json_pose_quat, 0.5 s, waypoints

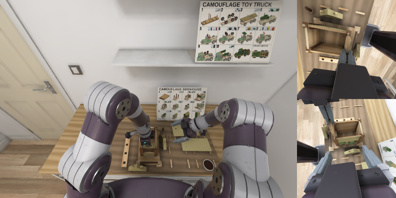R 391 -149 245, 9 67 -74, 99 1 13, 94. L 341 10 207, 0 -12 -99, -100 -1 0, 7. Base. Camera 25 0 867, 73 1 -69, 2 -100 0
{"right": {"position": [0.391, -0.149, 0.245], "rotation": [0.212, -0.637, -0.680, -0.295], "gripper": 0.094}, "left": {"position": [0.341, 0.010, 0.207], "rotation": [0.044, 0.708, -0.703, 0.043], "gripper": 0.007}, "base": [0.000, 0.000, 0.000]}

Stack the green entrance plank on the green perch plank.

{"right": {"position": [0.391, -0.149, 0.244]}, "left": {"position": [0.341, 0.010, 0.193], "rotation": [0.044, 0.708, -0.704, 0.043], "gripper": 0.000}}
